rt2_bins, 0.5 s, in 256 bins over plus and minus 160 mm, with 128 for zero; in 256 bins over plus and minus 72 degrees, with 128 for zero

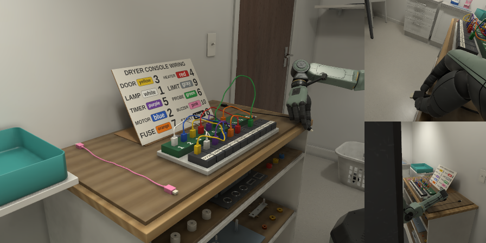R 388 -392 858, 3 36 -93, 100 2 4, 6, tips 21 38 149, 21 73 150, 8 53 90, -13 48 80. Base. Camera 1612 2 1267, -71 -63 -32, -66 75 0

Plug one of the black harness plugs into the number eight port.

0 128 128 128 128 128 128 255 129 139 124 130 118 124 128 128 124 128 128 124 128 128 128
